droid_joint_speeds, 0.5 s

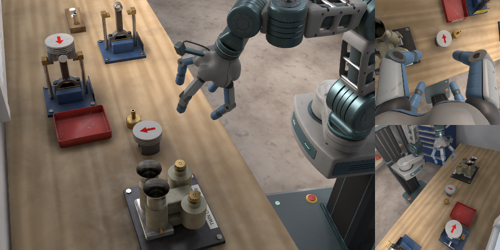R joints -71 57 5 89 48 65 108, 515 120 230, 29 -25 -92, -76 -65 -6, 100, tips 0 -60 157, 59 0 157, 0 59 157, -59 0 157. Torso joints 534. Camera 712 950 875, -16 -74 -65, -98 18 3

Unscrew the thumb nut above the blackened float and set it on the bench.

[0.29, -0.09, 0.35, -0.48, -1.57, 0.57, 1.34, 0.37, 0.000, 0.000, 0.000, 0.000, 0.000, 0.000, 0.000, 0.000, 0.000, 0.000, 0.000, 0.000, 0.000]
